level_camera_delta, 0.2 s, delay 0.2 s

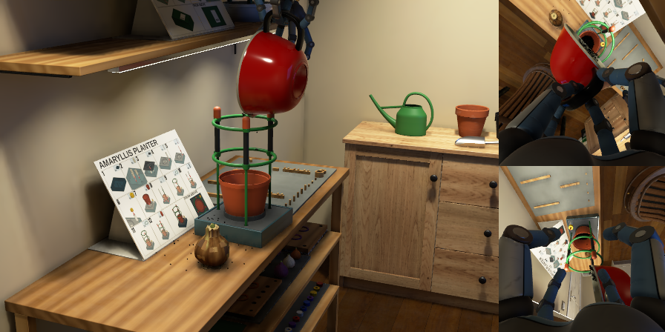R 102 277 2104, -14 97 -22, 23 -18 -96, 109, tips 0 -65 179, 64 0 179, 0 64 179, -64 0 179. L 84 135 1831, -10 99 6, -89 -12 44, 96, tips 0 50 177, 6 0 177, 0 -66 178, -6 0 177. Base. Camera 775, 0 29 96, 100 0 0

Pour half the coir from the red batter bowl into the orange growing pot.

R501500500500500500501t500501500i500500500m500500500r500500500 L494494503499500497485t500463483i451500448m501565470r549500449 B500500500
